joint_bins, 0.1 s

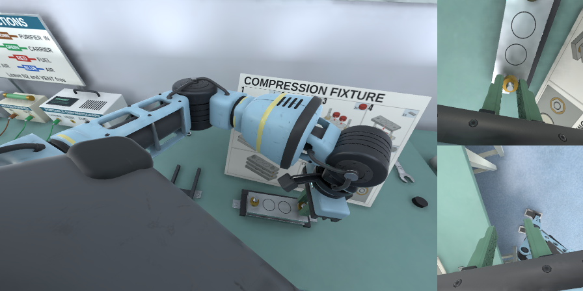R joints 127 85 -83 134 101 -101 -69, 340 -371 171, 1 -1 -100, -87 -49 -1, 41. L joints 107 11 -84 101 -100 96 28, 428 -22 64, 1 0 -100, 87 48 1, 21. Torso joints 393. Base. Head 39 50. Camera 180 48 472, 50 40 -76, 62 -78 0

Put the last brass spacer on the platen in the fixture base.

128 128 128 128 128 128 128 96 127 128 127 128 127 127 128 1 128 128 128 128 128 128
